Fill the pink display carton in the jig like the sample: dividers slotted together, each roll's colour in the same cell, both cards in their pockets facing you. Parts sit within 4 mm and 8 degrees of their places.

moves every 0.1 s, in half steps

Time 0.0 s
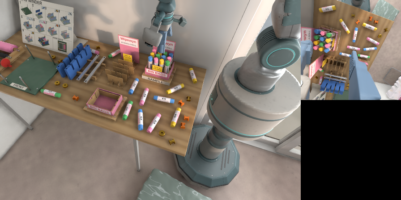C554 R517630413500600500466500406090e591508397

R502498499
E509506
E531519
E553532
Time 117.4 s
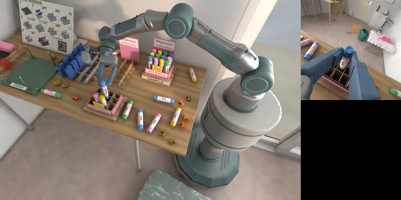C554 R447669394491546412400497508021e534600422

R502526502496500500500
R502532504496500500500
R502538502
R504540498
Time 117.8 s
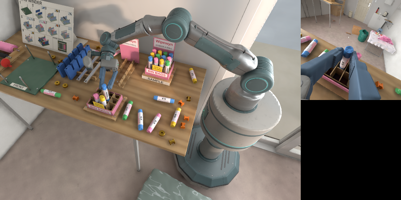C554 R447677395491544411400497508021e532606423

R502538496502500502500
R502532496504500502500
R502526496506500500500
R502516496506500500500
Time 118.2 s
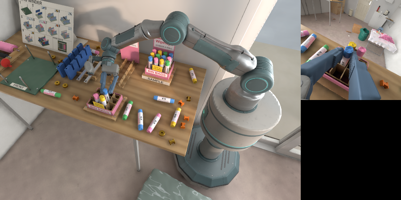C554 R447684394491546412400497508021e531609423

R502510496
R502504498502502500500
hold
hold
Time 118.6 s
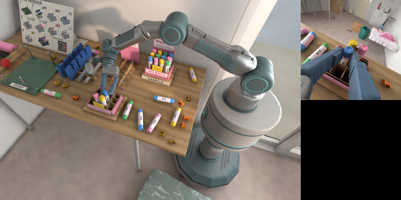C554 R447686393491547412400497509021e531609422

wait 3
R502496500
hold
R502496500
hold
hold
R502496500500498500510
hold
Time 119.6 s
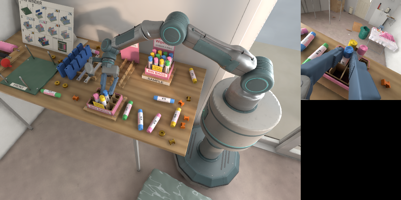C554 R446686394491548412400497508021e531609422

R504498500500500500500
hold
hold
hold
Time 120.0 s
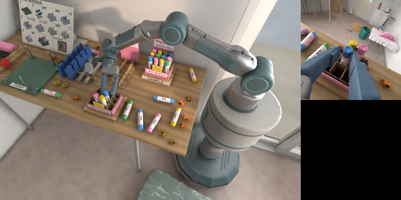C554 R447686394491548412400497508031e531609422

R500494502500500500503
R500488508
R503476518
R505462528
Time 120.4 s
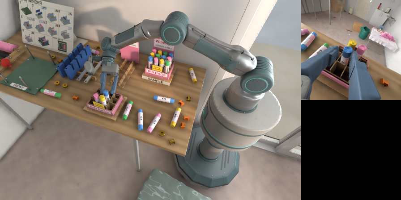C554 R446684396491547412400497508034e532608423

R515454526504502502500
R529456515508506504500
R548472498514510506500
R564496484520512507500
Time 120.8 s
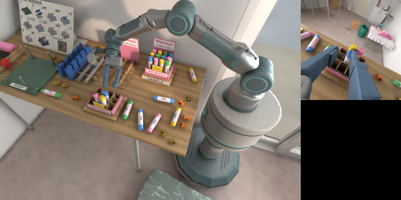C554 R452676399486552416401494512034e538595423

R575528476522512509500
R579554476524514509500
R580572478524514508500
R573574478522512505500
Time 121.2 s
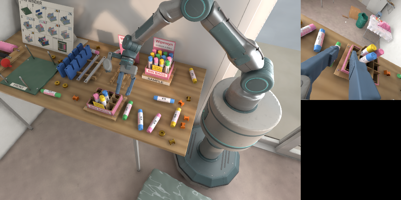C554 R467686394473563427404484521034e548578418

R558560484518510503500
R540540488512506504500
R522518495506502502500
hold
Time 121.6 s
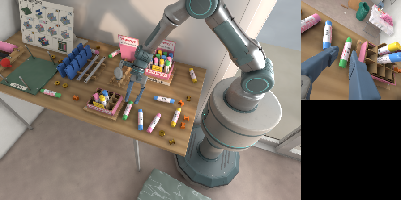C554 R476696391468569435405479525034e550575415

hold
hold
hold
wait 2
R500500500
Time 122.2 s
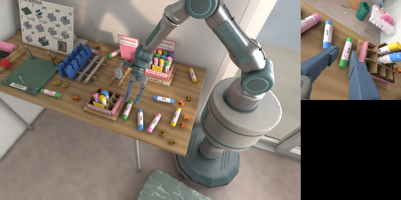C554 R476696391468569435405479524034e550575415

R500504500
R500508500
R498508500
R498508500500498500500
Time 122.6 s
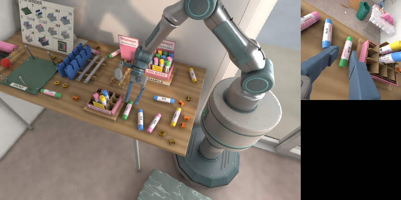C554 R476698392468569435405479524034e549576415

R500508498
R500508498
R500508500
R500508502
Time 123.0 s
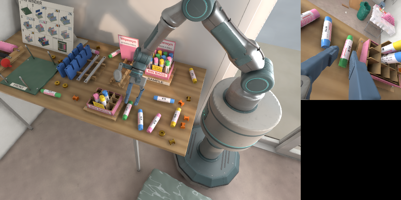C554 R475700391469569435405480523034e547578416

R500508502
R500508500
R500508500
R500508500
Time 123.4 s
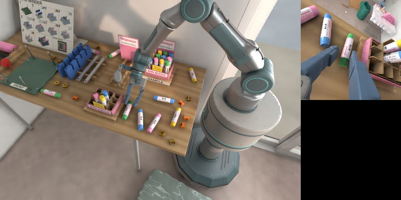C554 R475702392469569435405480523034e546579416

R500508500
R500508500
R500508500
R500506500
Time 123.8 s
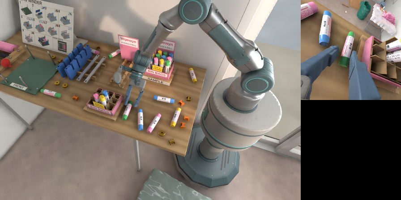C554 R474704392469569435405479523034e545581417

hold
hold
hold
R502498500500500500485
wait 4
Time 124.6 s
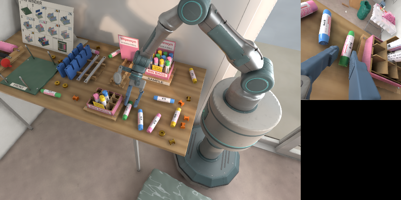C554 R474705392469569435405480524034e545582417

hold
hold
hold
hold
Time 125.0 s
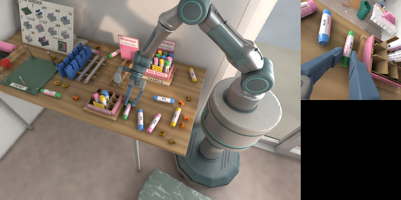C554 R474705392469569435405480524022e545582417

hold
R502490500
R502480498502500502500
R500464498508498502500
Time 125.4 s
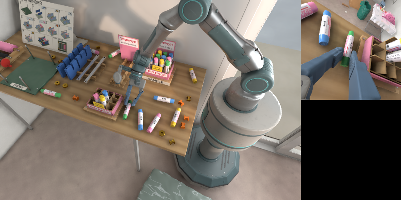C554 R474703392469569435405479523021e545580416

R496454494518496501500
R488450490532492501500
R484452486542488503500
R482454486548486504500
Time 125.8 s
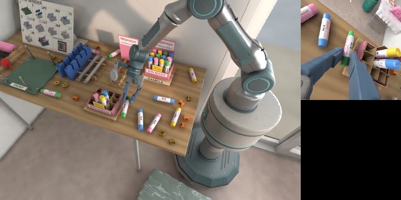C554 R472694390471581449404474513021e552570408

R482458488548486503500
R483460489546488504500
R485464491542488503500
R485466492538488504500
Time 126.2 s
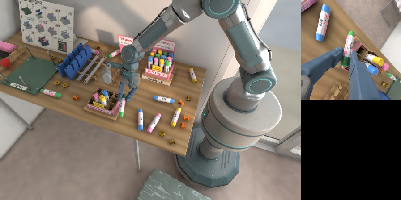C554 R468686387473593476405470495021e557564396

R485466494536490502500
R489468492536490503500
R489466492536490504500
R487464494538490503500
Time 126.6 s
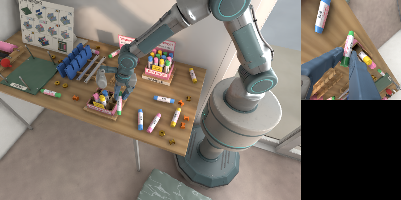C554 R465680386471596498406472480021e560561389

R485464493540490502500
R483464492544488504500
R482464491547488503500
R480466490551486504500
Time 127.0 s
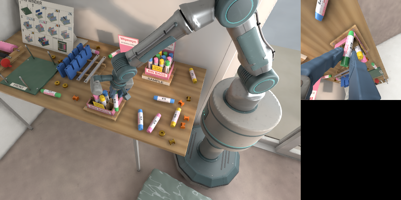C554 R461672384469591525409479464021e560562380

R478472489553486504500
R479480488551486505500
R480486490547486506500
R485492493538490504500
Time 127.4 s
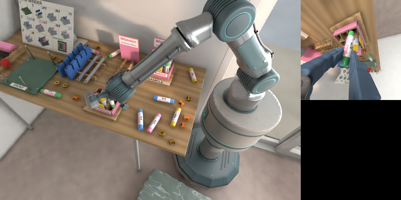C554 R456668381462576553414492450021e556567370

R491496495525494504500
R497498498512496502500
hold
hold
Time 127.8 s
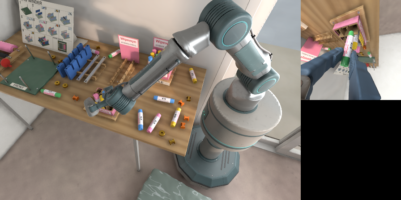C554 R454668380459569560416497446021e555569367

hold
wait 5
R505498503
hold
hold
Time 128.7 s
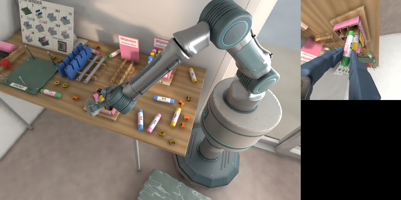C554 R455668380459569560416497446021e555569367

hold
R498500503
R495504504
R495510504501500503500
R498514503
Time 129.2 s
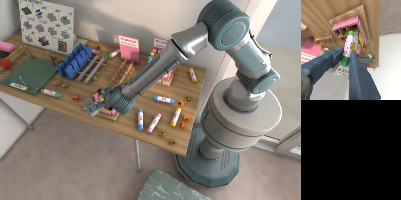C554 R453670381459568560416497446021e553570367

R502520501501500503500
R503524499503500502500
R504532498503500502500
R503538499503500502500
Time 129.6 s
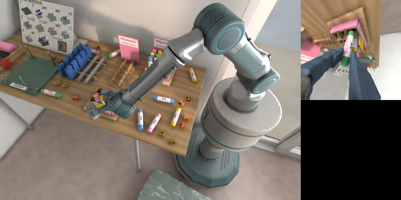C554 R453676381458567562416497446021e551573365

R502538501
R502538504498500499500
R502532504494500499500
R501526505492500498500
